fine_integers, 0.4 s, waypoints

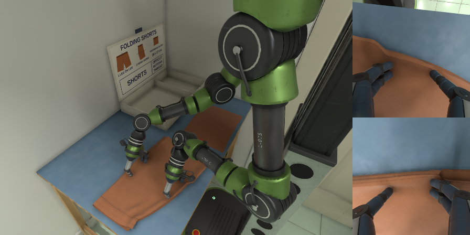R 461 224 21, 0 0 -100, 0 -100 0, 75, tips 0 -47 145, 12 46 146, -12 45 146. L 261 223 21, 0 0 -100, 0 100 0, 75, tips 0 47 145, 12 -45 146, -12 -45 147. Base. Camera 17 638 822, 38 -66 -65, -85 -52 2
46121,22421,2100,31380,71,-36,7493,0,-4659,14488,1151,4565,14595,-1152,4523,14649,26053,22310,2117,-44,-31368,-37,7498,0,4684,14485,1151,-4507,14617,-1152,-4541,14662,0,0,0

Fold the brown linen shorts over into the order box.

46091,22416,1678,31389,69,-40,7593,0,-4659,14588,1151,4665,14695,-1152,4621,14649,26018,22293,1650,-42,-31367,-46,7525,0,4589,14577,1151,-4643,14689,-1151,-4602,14663,-2,-4,-1
